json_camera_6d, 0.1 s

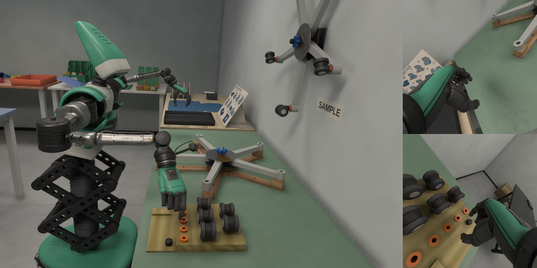R -77 238 867, -6 95 32, 42 31 -85, 32, tips 15 14 124, 15 80 125, 6 43 74, -10 40 66, -22 39 60. L -129 -189 1787, -5 95 31, -100 -6 0, 53, tips 15 -13 125, 21 -80 126, 4 -80 125, -13 -80 121, -28 -82 109. Base. Camera 590, 6 -95 -31
{"right": {"position": [-0.077, 0.238, 0.867], "rotation": [0.905, -0.085, 0.417, 0.421, 0.313, -0.851], "gripper": 0.032, "thumb": [0.015, 0.014, 0.124], "index": [0.015, 0.080, 0.125], "middle": [0.006, 0.043, 0.074], "ring": [-0.010, 0.040, 0.066], "little": [-0.022, 0.039, 0.060]}, "left": {"position": [-0.129, -0.189, 1.787], "rotation": [-0.015, 0.308, -0.951, -0.998, -0.056, -0.002], "gripper": 0.053, "thumb": [0.015, -0.013, 0.125], "index": [0.021, -0.080, 0.126], "middle": [0.004, -0.080, 0.125], "ring": [-0.013, -0.080, 0.121], "little": [-0.028, -0.082, 0.109]}, "base": [0.000, 0.000, 0.000]}

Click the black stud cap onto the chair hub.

{"right": {"position": [-0.092, 0.262, 0.831], "rotation": [0.934, -0.059, 0.353, 0.353, 0.314, -0.881], "gripper": 0.033, "thumb": [0.015, 0.014, 0.124], "index": [0.015, 0.080, 0.125], "middle": [0.006, 0.044, 0.074], "ring": [-0.010, 0.040, 0.066], "little": [-0.021, 0.039, 0.059]}, "left": {"position": [-0.129, -0.189, 1.787], "rotation": [-0.015, 0.308, -0.951, -0.998, -0.056, -0.002], "gripper": 0.053, "thumb": [0.015, -0.013, 0.125], "index": [0.021, -0.081, 0.126], "middle": [0.004, -0.081, 0.125], "ring": [-0.013, -0.080, 0.121], "little": [-0.028, -0.083, 0.109]}, "base": [0.000, 0.000, 0.000]}
